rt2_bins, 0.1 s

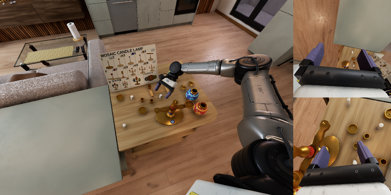R 457 -393 163, -6 71 -70, 100 7 0, 78. L 420 310 444, 0 0 -100, 93 -36 0, 94. Base. Camera 212 -46 749, 40 -36 -84, -66 -75 0

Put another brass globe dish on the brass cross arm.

0 134 143 118 128 128 128 43 128 128 128 128 128 128 0 128 128 128
